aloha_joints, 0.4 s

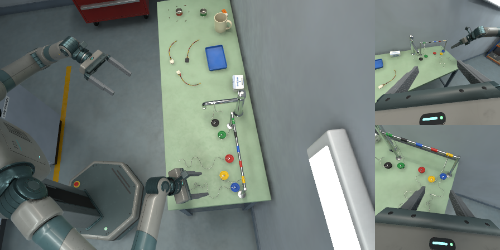R joints 21 79 -36 123 -141 70 71, 552 -528 175, 54 -24 -81, -40 -91 0, 80. L joints 45 38 -39 124 -102 58 11, 566 20 347, 28 -86 -43, -85 -42 31, 128. Torso joints 798. Camera 462 -713 1299, 18 36 -92, 76 -65 -10
[0.793, 0.672, -0.678, 2.164, -1.777, 1.020, 0.198, 1.00, 0.375, 1.372, -0.622, 2.155, -2.455, 1.226, 1.245, 0.63, 0.798]

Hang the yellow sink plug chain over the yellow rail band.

done
